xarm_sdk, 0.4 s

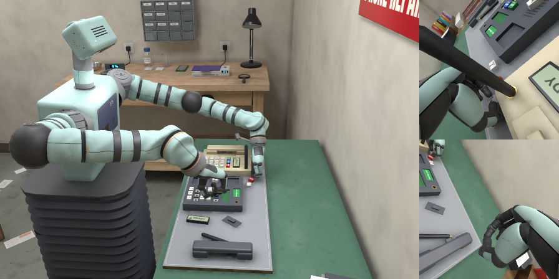R 496 -360 215, 0 0 -100, 91 42 0, 0, tips 15 33 90, 17 43 91, 6 37 57. L 616 75 19, 0 0 -100, -12 99 0, 5, tips 15 -26 90, 15 -49 92, 6 -37 59. Base. Camera 578 -1141 756, -10 90 -43, 99 10 -3
right.set_servo_cartesian([495.7, -359.6, 214.7, 180.0, -0.1, 114.9])
right.set_gripper_position(0)
right.move_thumb(14.6, 33.4, 90.0)
right.move_index(17.1, 42.5, 91.2)
right.move_middle(5.7, 37.0, 56.9)
left.set_servo_cartesian([615.7, 75.1, 19.2, -179.8, 0.1, -173.0])
left.set_gripper_position(48)
left.move_thumb(14.6, -25.6, 90.4)
left.move_index(15.2, -49.0, 91.7)
left.move_middle(5.6, -36.6, 59.5)
base.move(0.0, 0.0, 0.0)

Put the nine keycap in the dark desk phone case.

right.set_servo_cartesian([495.8, -359.8, 214.6, 180.0, -0.1, 114.9])
right.move_thumb(15.2, 35.4, 89.1)
right.move_index(16.9, 40.7, 89.9)
right.move_middle(5.7, 36.5, 56.2)
left.set_servo_cartesian([615.5, 75.4, 29.2, -179.7, 0.1, -173.0])
left.set_gripper_position(0)
left.move_thumb(14.6, -32.7, 87.5)
left.move_index(16.2, -42.0, 88.7)
left.move_middle(5.3, -36.6, 55.6)
base.move(0.2, 0.1, 0.0)
